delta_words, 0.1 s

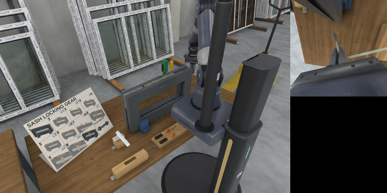R 319 695 1293, 1 99 -15, -85 9 53, 6. Base. Camera 1629, -3 57 82, 100 6 0

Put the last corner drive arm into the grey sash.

R left 7 up 27 near 7 tipaway 5 ccw 6 tipright 4 close 6
